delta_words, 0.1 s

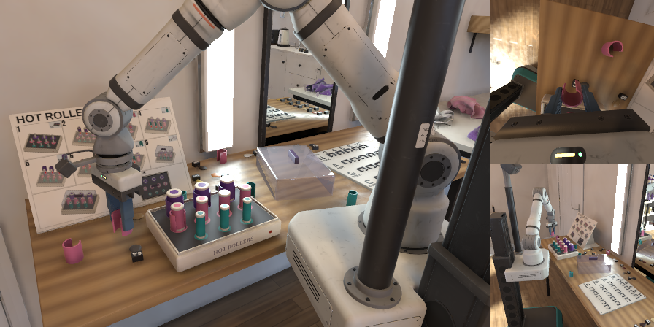R -241 410 604, -1 100 0, -75 -1 66, 36. Base. Camera 533, 1 41 91, 100 -3 0

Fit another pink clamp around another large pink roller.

R right 39 up 20 away 32 ccw 17 close 10 B500500500
